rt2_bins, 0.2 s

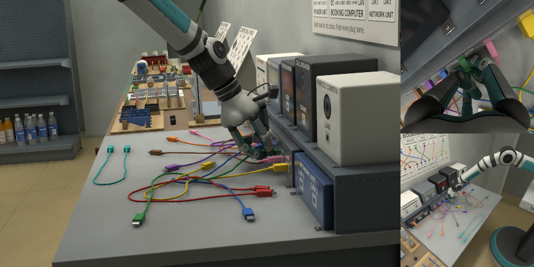R 762 307 43, 47 0 -88, -88 -1 -47, 27, tips 0 28 100, 14 -6 148, 11 14 147, -11 14 148, -14 -6 149. Base. Camera 565 -905 379, 4 97 -23, 100 -6 -7

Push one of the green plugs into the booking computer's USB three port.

0 128 128 128 128 128 128 200 128 128 128 144 129 134 131 142 132 125 142 132 112 130 133 128 128 128
